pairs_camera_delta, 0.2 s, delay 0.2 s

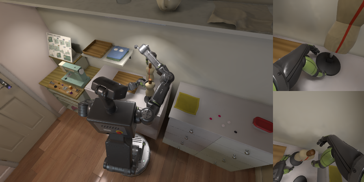R 129 -279 1194, 8 60 79, 67 -62 41, 65, tips 15 7 124, 24 87 125, 7 87 125, -10 40 66, -21 40 59. L 98 -83 1444, 76 28 58, 10 84 -54, 74, tips 15 -2 125, 23 -91 125, 7 -91 125, -9 -41 65, -22 -39 60. Base. Camera 1147, -7 -60 -80

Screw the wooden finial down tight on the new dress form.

R: position x=-7 y=+14 z=-61 rotation rx=+0.1 ry=+0.0 rz=+0.0 grip=-1 thumb thumb_x=+0 thumb_y=+0 thumb_z=+0 index index_x=+0 index_y=+0 index_z=+0 middle middle_x=+0 middle_y=+0 middle_z=+0 ring ring_x=+0 ring_y=+0 ring_z=+0 little little_x=+0 little_y=+0 little_z=+1 | L: position x=-45 y=+18 z=-43 rotation rx=+0.0 ry=+0.0 rz=+0.1 grip=+1 thumb thumb_x=+0 thumb_y=+1 thumb_z=-1 index index_x=+0 index_y=+0 index_z=+0 middle middle_x=-1 middle_y=-1 middle_z=+0 ring ring_x=+0 ring_y=+0 ring_z=-1 little little_x=+0 little_y=+0 little_z=+0 | base forward=+0 left=+0 turn_left=+0.0
